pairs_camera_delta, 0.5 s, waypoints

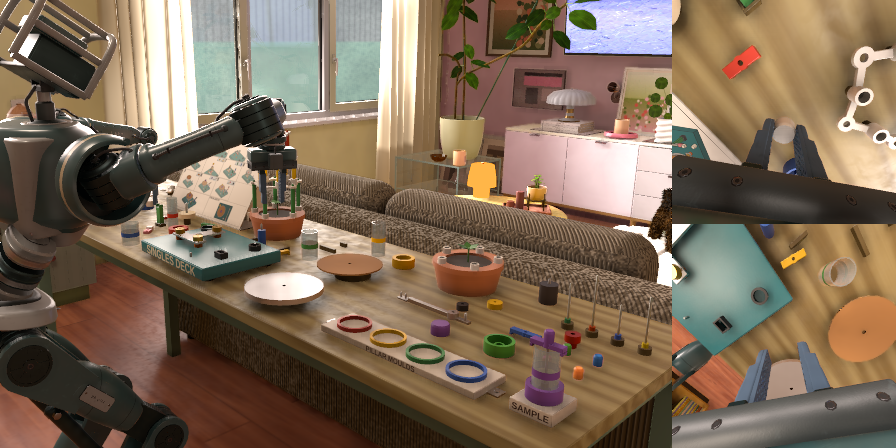R -154 -63 1659, -1 97 26, 95 -8 32, 33. L -606 -76 2225, 0 96 27, -100 -1 5, 25. Base. Camera 562, 0 -96 -26

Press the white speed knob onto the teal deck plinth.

L: position x=+35 y=-15 z=-186 rotation rx=-0.3 ry=+26.5 rz=+7.4 grip=-10 | base forward=+0 left=+0 turn_left=+0.0
